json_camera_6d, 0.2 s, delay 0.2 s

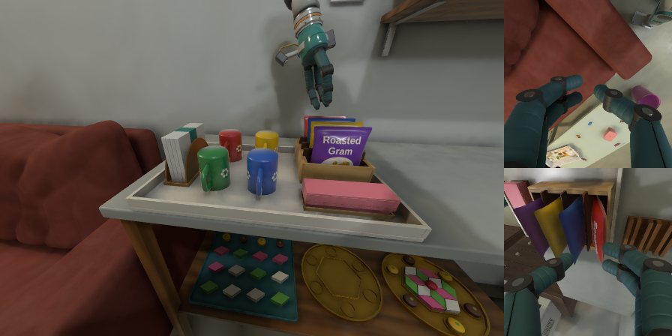R 166 -160 388, 27 96 11, 14 -16 98, 34, tips 0 -26 145, 12 25 146, -12 25 147. L -480 -52 71, -1 88 48, 53 41 -74, 13, tips 0 16 146, 12 -14 147, -12 -14 147. Base. Head -18 28. Camera 193, 0 -88 -47
{"right": {"position": [0.166, -0.160, 0.388], "rotation": [-0.953, 0.248, 0.173, 0.137, -0.156, 0.978], "gripper": 0.034, "thumb": [0.000, -0.026, 0.145], "index": [0.012, 0.025, 0.146], "middle": [-0.012, 0.025, 0.147]}, "left": {"position": [-0.480, -0.052, 0.071], "rotation": [0.848, -0.248, 0.468, 0.529, 0.409, -0.743], "gripper": 0.013, "thumb": [0.000, 0.016, 0.146], "index": [0.012, -0.014, 0.147], "middle": [-0.012, -0.014, 0.147]}, "base": [0.000, 0.000, 0.000], "head": [-0.316, 0.489]}

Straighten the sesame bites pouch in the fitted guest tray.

{"right": {"position": [0.166, -0.133, 0.405], "rotation": [-0.956, 0.252, 0.148, 0.113, -0.149, 0.982], "gripper": 0.034, "thumb": [0.000, -0.026, 0.145], "index": [0.012, 0.025, 0.147], "middle": [-0.012, 0.025, 0.147]}, "left": {"position": [-0.480, -0.052, 0.072], "rotation": [0.848, -0.248, 0.468, 0.530, 0.409, -0.743], "gripper": 0.013, "thumb": [0.000, 0.016, 0.146], "index": [0.012, -0.014, 0.147], "middle": [-0.012, -0.014, 0.147]}, "base": [0.000, 0.000, 0.000], "head": [-0.316, 0.489]}
